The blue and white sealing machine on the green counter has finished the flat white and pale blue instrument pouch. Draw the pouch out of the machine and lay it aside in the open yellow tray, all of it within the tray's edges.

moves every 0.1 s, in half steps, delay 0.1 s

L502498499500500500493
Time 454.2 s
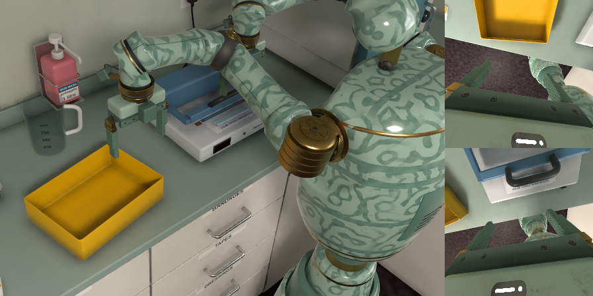C540 R532708554500600500573500569110e594647590 L474694473500600500573500568110e518665526

R503498500 L502494496493494498500
R505498504 L501488489482488496492
R512498509 L504480479464476495500
R517500515 L508468471445462494492
R524500522 L515456471430452493500
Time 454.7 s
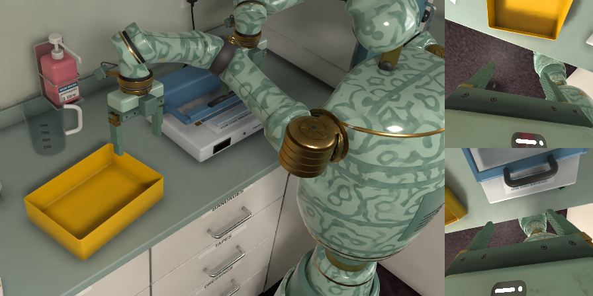C540 R533708555500600500573500569110e595646591 L475691470504598482564512576087e518669527

R528500527 L525450476418448495493
R533500530 L535446483410448498500
R537498532 L542444493406448502492
R538498534 L548444506405450504500
R538500534 L552444516404450506493
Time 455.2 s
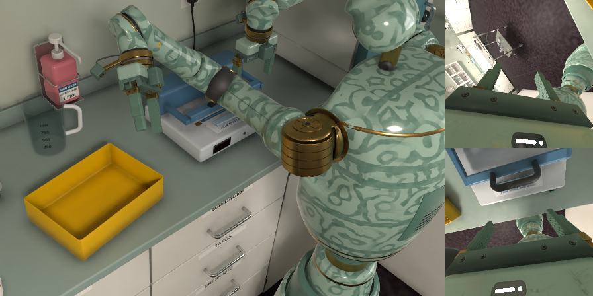C540 R541708562500600500573500569110e602646598 L483677466528560425529569566072e518690527

R537500532 L556444527403450508500
R535498529 L558448536404450510493
R529498525 L558454546407450510500
R524500522 L560460555409448512492
R518500517 L558470566412446517500
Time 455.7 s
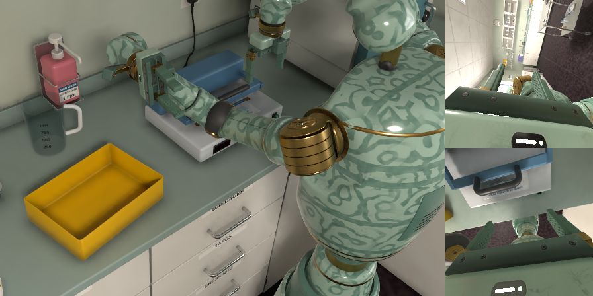C540 R550708571500600500573500569110e613645606 L498663478566489425505599490050e520715519

R513498510 L557478572413444521500
R508498504 L553490576417444526500
L549504581420442531500e443556383
L544522584425442537500e424548334
L540542588427442543500e422524318
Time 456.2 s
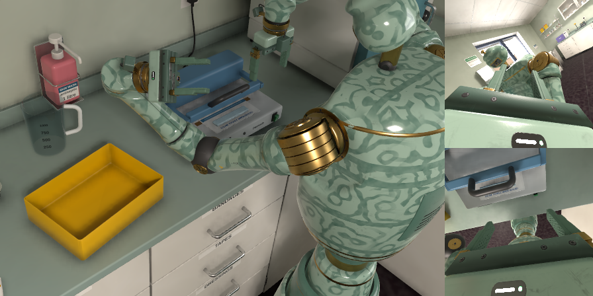C540 R552708573500600500573500569110e615645607 L510662497593472477505572431050e513726503

L534562587431444545500e435498336
L529578584435448547500
L525590582436450549500
L520600578440450551500
L513606573444454553500
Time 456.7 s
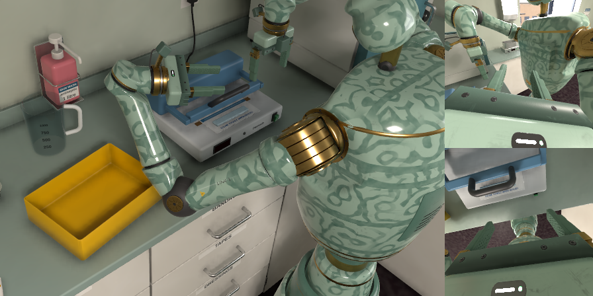C540 R552708573500600500573500569110e615645607 L518681519595514528524526407050e499727468

L509608568447456553500e488482474
L507610565450458550500e491486489
L505612559456460548500e493490498
L505612556460464546500e498496507
L506610554466468541500
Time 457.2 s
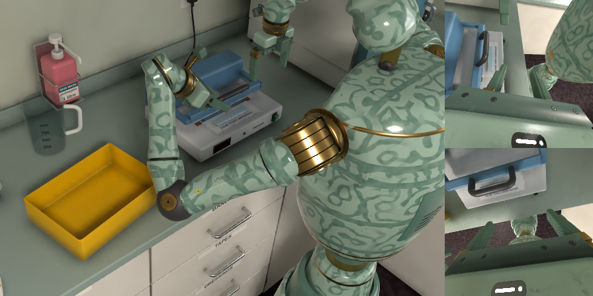C540 R552708572501600500573500569110e615645607 L520710536564566540552501415050e497724462

L509602551476474534500
L511592544482480526500
L512578539487486520500
L513564533493492513500
L511546524498496507500
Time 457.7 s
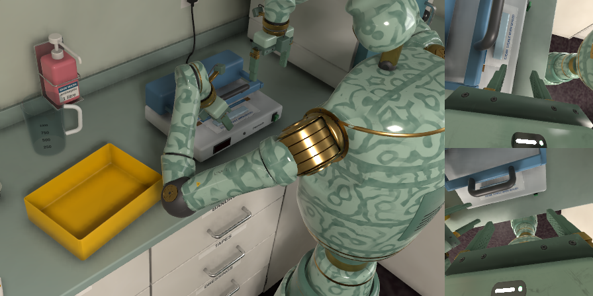C540 R552708572501600500573500569110e615645607 L522736549538586534568500426050e500727468

L509528516500496503500
L503514508
L502506503e494494499
L501502502
hold
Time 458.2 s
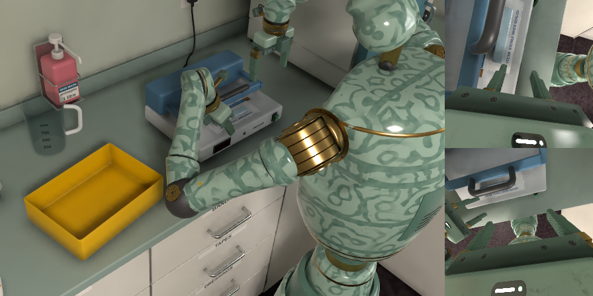C540 R552708572501600500573500569110e615645607 L523741551536587535569500428050e501729469

hold
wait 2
L496514511498502501500
L491528522497504500500
L491532522499504498500
L495524514
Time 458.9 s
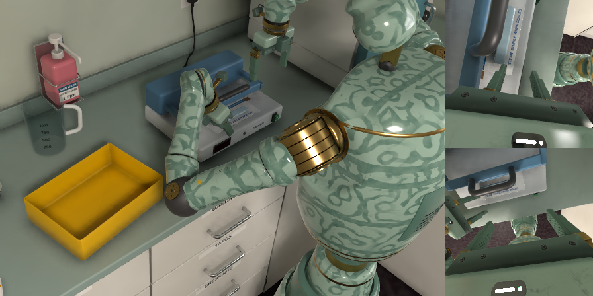C540 R552708572501600500573500569110e615645607 L522744553537587533568499427050e501728470

L498514504
hold
L501506494
R498500501 L500504490
L500504480
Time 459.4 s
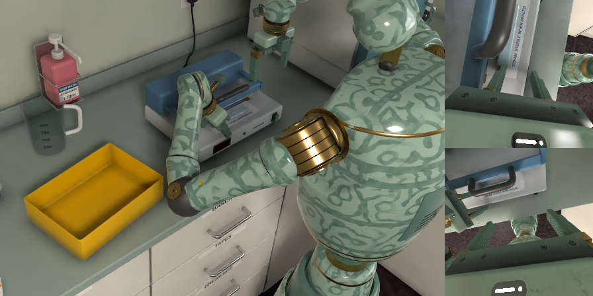C540 R552708572500600500573500569110e615645607 L521747555537586534567500426050e501729470

L499502468
L497502460
L495502454
L492502450
L492502453
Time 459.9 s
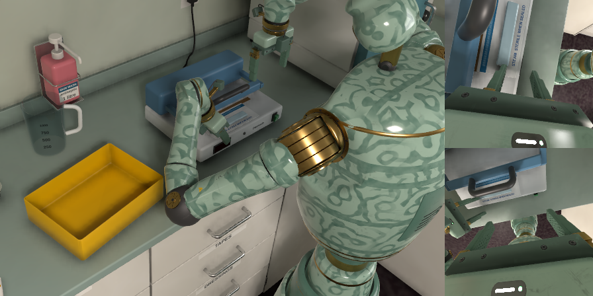C540 R552708572501600500573500569110e615645607 L520747547537586534567500426050e501730462

L493502465
L495500476
L499490488498500501500
L500482500495500504490
L500480520490498510500
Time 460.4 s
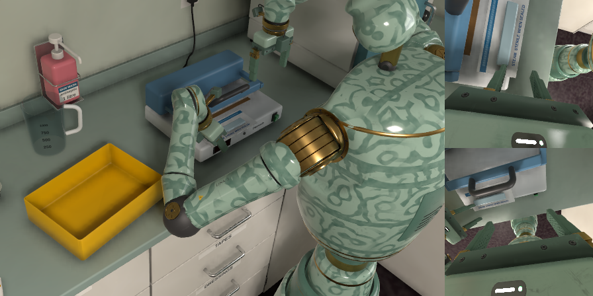C540 R551708573501600500573500569110e615645607 L519747539537587534567500426050e501728455

L499486538483496518500
L499494548480494520500
L498500547480496520500e477454578
L498502534485496517500e481458557
L497502520491498512500e488470534
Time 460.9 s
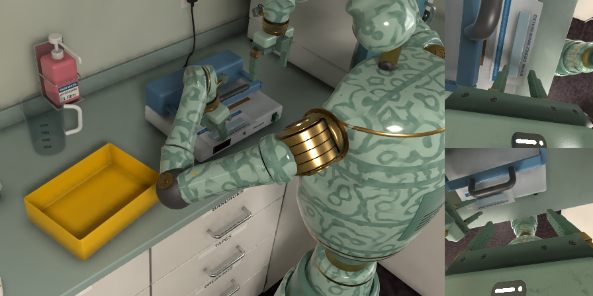C540 R552708573501600500573500569110e615645607 L519744549524595522570499428040e495720471

hold
L501500502500500503500
hold
hold
L500504500502502499497
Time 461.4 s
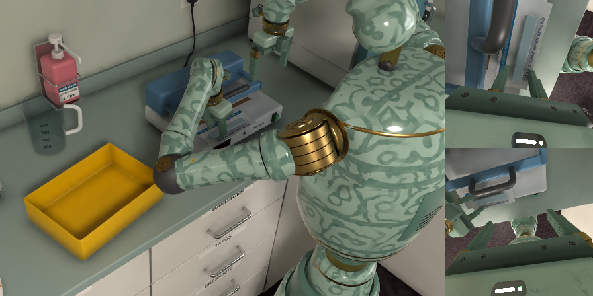C540 R551708572501600500573500569110e615645607 L518744551518597518571500429040e493716475

L500510500502504499500e498498494
L500512500500504497497
L500508500
L502504499500500500497
hold
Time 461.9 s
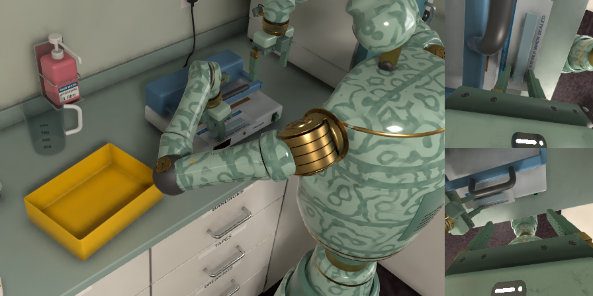C540 R551708573501600500573500569110e615645607 L518747551520596518569499428034e493717474

hold
L500498500500500500497
hold
L500500500500500500497
hold
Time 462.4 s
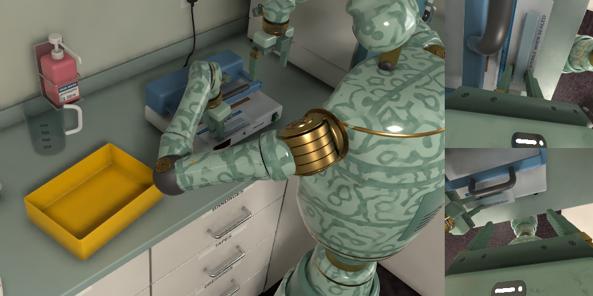C540 R551708573501600500573500569110e615645607 L518747551519596518569500428028e493717474

L502500499500500500497
L502498499
hold
L500498500500500500497
hold
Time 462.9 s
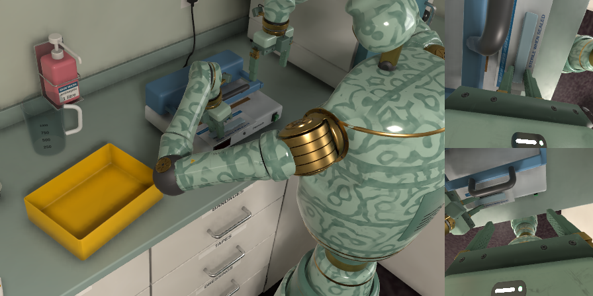C540 R551708573501600500573500569110e615645607 L518747551519596518569500428023e493717474

hold
hold
L500496497
L501492494500500500497
L499482486
L496474475
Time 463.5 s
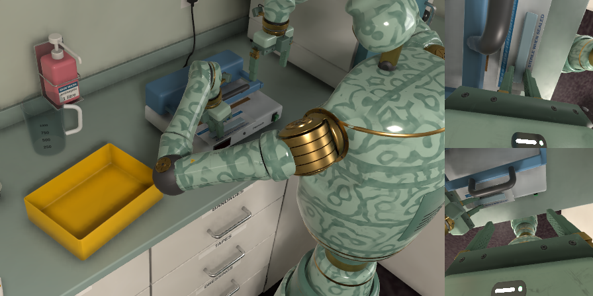C540 R551708573501600500573500569110e615645607 L518746551519596518569499428021e493716474

L485466461
L474464449
L454466437500498500500
L438472429500496500500
L426480426500496500500
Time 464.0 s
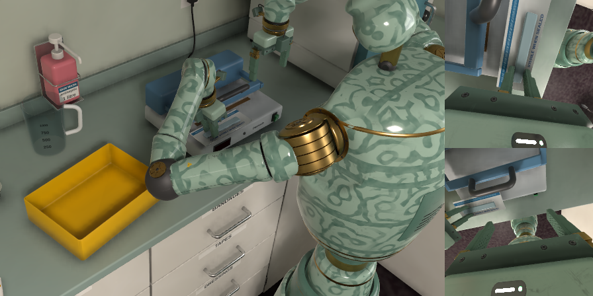C540 R552708573500600500573500569110e615645607 L511737538519596518570500429020e489709459

L418486422500496500497
L415492422498494501500
L412496421498494501500
L413498423500494500500
L411498422500494500500
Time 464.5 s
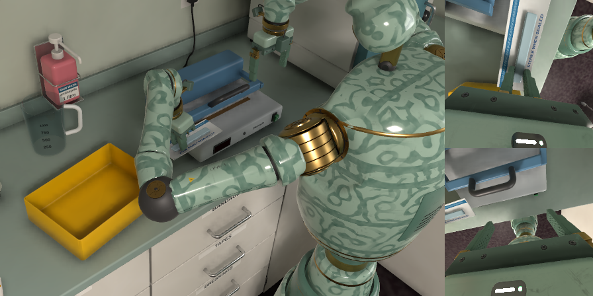C540 R551708572500600500573500569110e615645607 L491735520518597519573500431020e490702440

L411500422
L410500425498496501500
L411502427498494501500
L409504426500494500500
L409506426500494500500
